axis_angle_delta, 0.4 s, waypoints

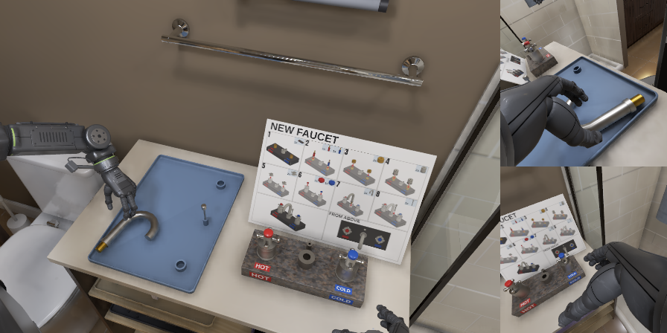R 487 -275 260, 16 74 -66, 92 -36 -18, 81, tips 13 -10 103, 18 89 104, 3 90 105, -11 90 102, -24 88 86. L 404 369 68, -30 -10 -95, -20 98 -4, 51, tips 13 -7 104, 20 -71 105, 5 -71 105, -8 -34 56, -17 -32 50. Base. Camera 182 -295 885, 52 46 -72, 67 -74 1

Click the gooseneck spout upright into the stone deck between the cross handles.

right position: 0.0 0.0 0.0; rotation: 0.28 -0.80 0.53 0.1
left position: 0.1 -0.7 -2.1; rotation: 0.14 0.87 0.48 5.7; gripper: 5.0; thumb: 0.0 -0.2 0.0; index: 0.0 0.1 0.0; middle: 0.0 0.1 0.0; little: 0.0 0.0 0.0
base: 0.0 0.0 0.0
